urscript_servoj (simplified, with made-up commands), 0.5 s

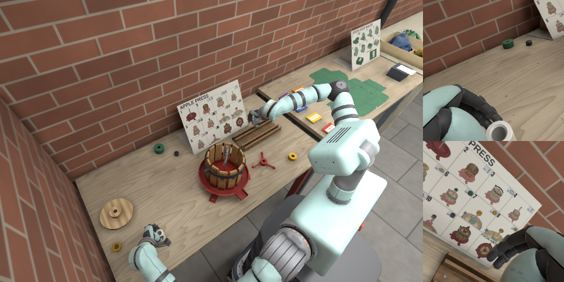R joints 105 70 -92 116 92 -93 125, 531 -215 242, 0 0 -100, 92 -39 0, 40, tips 13 13 104, 17 66 106, 4 65 105. L joints 6 54 15 94 107 -80 18, 454 431 92, -5 -44 -90, -99 12 -1, 25, tips 13 -20 104, 17 -57 105, 3 -58 105. Torso joints 220. Base. Camera 79 527 1092, 46 -46 -76, -68 -73 3
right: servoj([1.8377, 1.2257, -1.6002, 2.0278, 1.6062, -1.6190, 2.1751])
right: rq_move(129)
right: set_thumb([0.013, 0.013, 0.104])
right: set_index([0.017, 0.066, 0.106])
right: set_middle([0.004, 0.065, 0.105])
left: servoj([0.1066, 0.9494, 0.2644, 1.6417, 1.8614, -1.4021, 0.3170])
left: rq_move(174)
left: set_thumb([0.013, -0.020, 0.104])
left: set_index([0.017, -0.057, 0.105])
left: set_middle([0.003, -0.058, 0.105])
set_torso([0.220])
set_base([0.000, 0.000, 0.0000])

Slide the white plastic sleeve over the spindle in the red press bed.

right: servoj([1.8384, 1.2267, -1.5998, 2.0279, 1.6069, -1.6190, 2.1743])
left: servoj([0.1361, 1.0292, 0.2547, 1.7224, 1.9314, -1.4468, 0.4189])
left: rq_move(222)
left: set_thumb([0.014, -0.032, 0.101])
left: set_index([0.017, -0.050, 0.103])
left: set_middle([0.004, -0.053, 0.103])
set_base([0.000, 0.000, -0.0002])
